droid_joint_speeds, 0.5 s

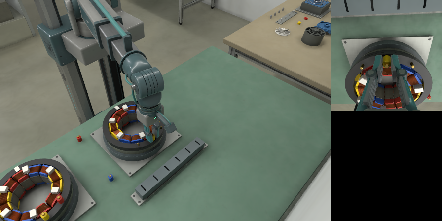R joints 16 92 84 84 0 -92 -16, 654 -175 101, 0 0 -100, 0 -100 0, 15. Torso joints 658. Base. Camera 1066 -493 767, -51 47 -73, 69 73 -1

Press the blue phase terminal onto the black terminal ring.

[0.00, 0.00, -0.001, -0.001, 0.00, 0.01, 0.00, 0.70, 0.000, 0.000, 0.000, 0.000]
